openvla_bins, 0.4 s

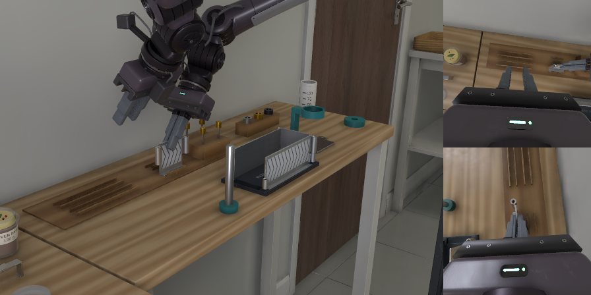R -111 -9 1292, -37 92 -16, -80 -23 56, 2. L -169 -58 1082, -49 65 58, 57 -27 78, 24. Base. Camera 503, 2 -94 -34

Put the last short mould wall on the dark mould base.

134 106 116 128 143 133 0 128 128 128 128 128 128 56 128 128 128
